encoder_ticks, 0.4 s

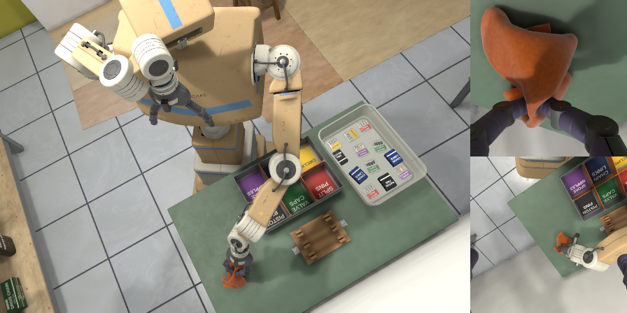R joints 154 -18 -124 51 69 108 -146, 254 44 618, 10 0 -100, 0 100 0, 126, tips 0 -74 146, 0 74 147. L joints 61 9 -83 44 -41 -26 4, 565 147 58, 43 -10 -90, 24 97 0, 1, tips 0 -2 144, 0 -21 145. Torso joints 646. Base. Camera 658 331 1440, -36 -16 -92, -10 99 -13
3804,1839,638,2628,2828,3274,389,126,0,-74,146,0,74,147,2747,2147,1101,2546,1576,1757,2095,1,0,-2,144,0,-21,145,646,0,0,2048

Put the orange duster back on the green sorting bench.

3804,1839,638,2628,2829,3273,389,126,0,-74,146,0,74,147,2719,2106,1086,2444,1636,1804,2046,0,0,-26,127,0,17,124,646,0,0,2048
